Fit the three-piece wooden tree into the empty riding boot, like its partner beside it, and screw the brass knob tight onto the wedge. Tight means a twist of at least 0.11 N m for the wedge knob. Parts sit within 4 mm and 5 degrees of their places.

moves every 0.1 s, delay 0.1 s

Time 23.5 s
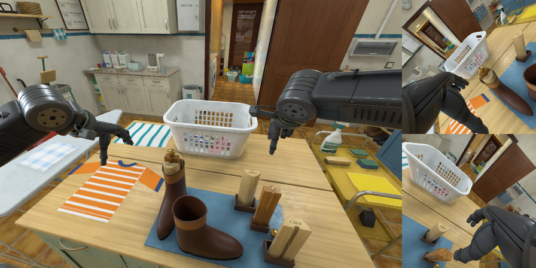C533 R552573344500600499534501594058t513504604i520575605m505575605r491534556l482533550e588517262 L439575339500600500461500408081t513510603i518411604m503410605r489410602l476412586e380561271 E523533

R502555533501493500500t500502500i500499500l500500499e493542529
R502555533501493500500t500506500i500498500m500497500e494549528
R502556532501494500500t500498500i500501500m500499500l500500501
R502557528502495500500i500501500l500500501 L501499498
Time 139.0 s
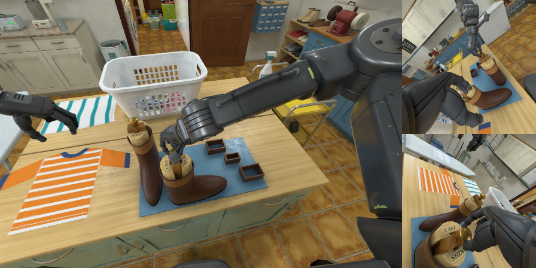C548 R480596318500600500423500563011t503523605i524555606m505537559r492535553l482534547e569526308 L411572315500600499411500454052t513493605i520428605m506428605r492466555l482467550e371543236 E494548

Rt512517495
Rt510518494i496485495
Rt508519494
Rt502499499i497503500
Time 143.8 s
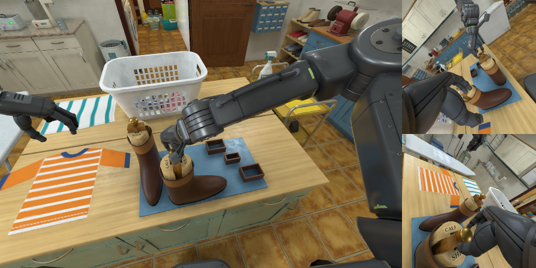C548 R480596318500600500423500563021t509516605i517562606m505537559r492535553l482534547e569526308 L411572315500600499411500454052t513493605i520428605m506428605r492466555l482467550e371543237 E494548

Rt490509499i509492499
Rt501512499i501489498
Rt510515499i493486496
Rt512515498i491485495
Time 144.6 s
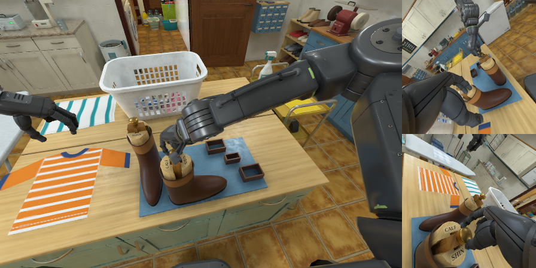C548 R480596318500600500423500563007t501526605i526553606m505537559r492535553l482534547e569526308 L411572315500600499411500454052t513493605i520428605m506428605r492466555l482467550e371543237 E494548

Rt514512496i492488495
Rt514514496i493487495
Rt513516495i494486495
Rt511517495
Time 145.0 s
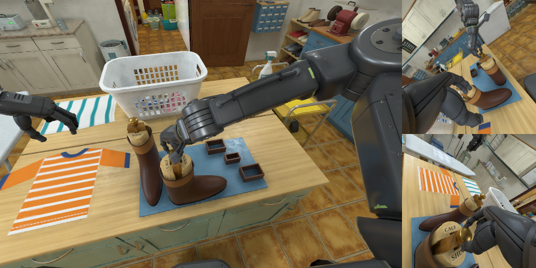C548 R480596318500600500423500563014t508521605i517557606m505537559r492535553l482534547e569526308 L411572315500600499411500454052t513493605i520428605m506428605r492466555l482467550e371543236 E494548

hold
Rt502499499i498502500
Rt501496499i499505500
Rt499496500
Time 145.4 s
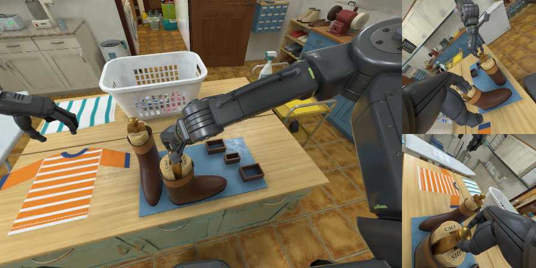C548 R480596318500600500423500563017t515519605i513559605m505537559r492535553l482534547e569526308 L411572315500600499411500454052t513493605i520428605m506428605r492466555l482467550e371543236 E494548

Rt494497500i505502500
Rt486501500i512498500
R501500499t483506500i516494500
Rt487509500i512492500
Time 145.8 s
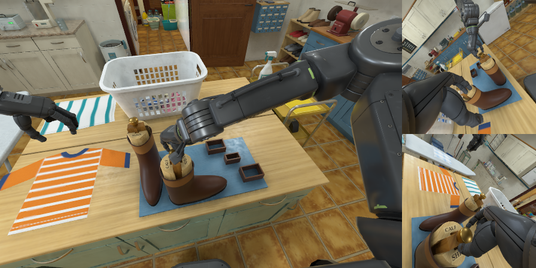C548 R480596318500600500423500563020t505517605i521561606m505537559r492535553l482534547e569526308 L411572315500600499411500454052t513493605i520428605m506428605r492466555l482467550e371543237 E494548

Rt497511500i504491499
Rt506514499i495487497
Rt512516498i491485495
Rt514510499i492488496
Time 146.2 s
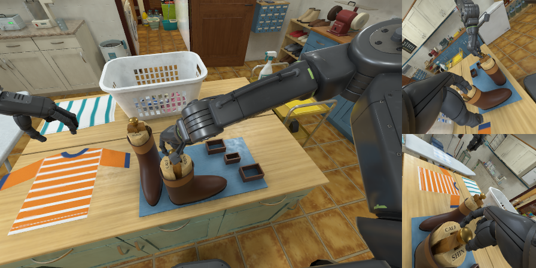C548 R480597318500600500423500563006t498527605i528552605m505537559r492535553l482534547e569526308 L411572315500600499411500454052t513493605i520428605m506428605r492466555l482467550e371543237 E494548

hold
Rt514510499i493488496
Rt513512497i492488495
Rt514513496i492488495
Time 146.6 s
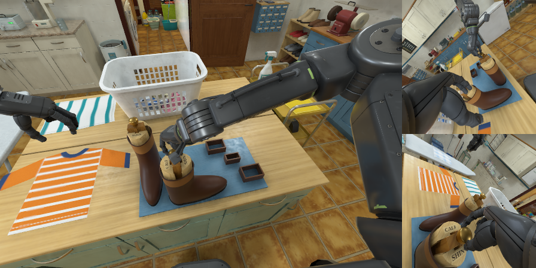C548 R480596318500600500423500563009t502524605i525553605m505537559r492535553l482534547e569526308 L411572315500600499411500454052t513493605i520428605m506428605r492466555l482467550e371543236 E494548

Rt514514495i492487495
Rt513516495i494486495
Ri495485495
Rt509519494
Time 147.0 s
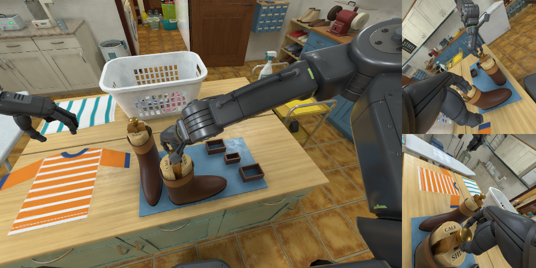C548 R480597318500600500423500563015t511519605i516557605m505537559r492535553l482534547e569526308 L411572315500600499411500454052t513493605i520428605m506428605r492466555l482467550e371543236 E494548

Rt503501499i497502500
Rt501498499i499505500
Rt500496500i499505500
Rt496497500i503503500
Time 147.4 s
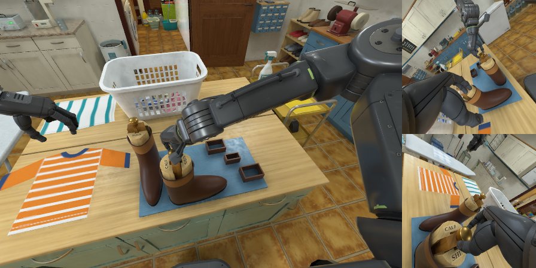C548 R480597317500600500423500563019t515518604i512561605m505537559r492535553l482534547e569526308 L411572315500600499411500454052t513493605i520428605m506428605r492466555l482467550e371543236 E494548

Rt489500500i510500500
Rt483505500i515495500
Rt484508500i514493500
Rt492509500i507492500
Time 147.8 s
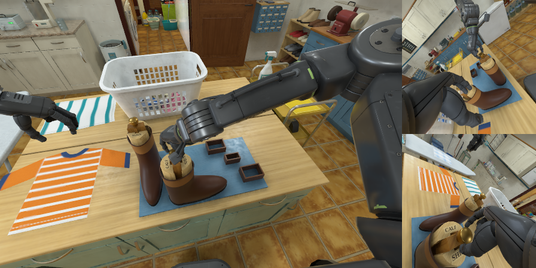C548 R480597318500600500423500563018t502518605i525560606m505537559r492535553l482534547e569526308 L411572315500600499411500454052t513493605i520428605m506428605r492466555l482467550e371543237 E494548

Rt503512499i498489498
Rt511515499i492485496
Rt512515498i491485495
Rt514509499i493488496
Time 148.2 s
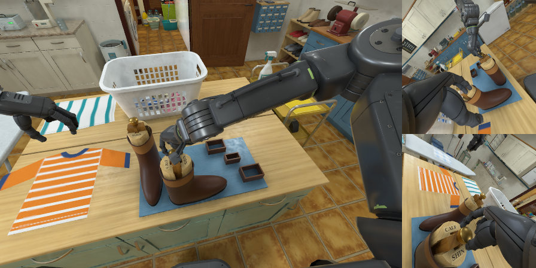C548 R480597318500600500423500563005t499527605i527552605m505537559r492535553l482534547e569526308 L411572315500600499411500454052t513493605i520428605m506428605r492466555l482467550e371543237 E494548

Rt514509499i493488496
Rt514510498i492488495
Rt514512497i492488495
Rt514514496i492488495
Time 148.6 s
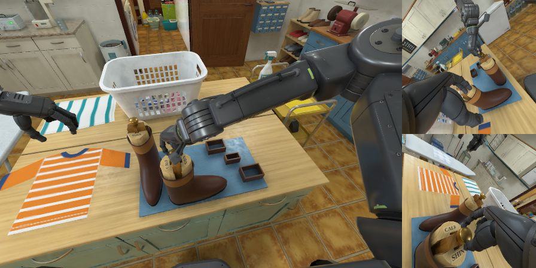C548 R480596318500600500423500563010t503523605i524554606m505537559r492535553l482534547e569526308 L411572315500600499411500454052t513493605i520428605m506428605r492466555l482467550e371543236 E494548

Rt513515495i493487495
Rt512517495i494486495
Rt510518494
Ri499484495
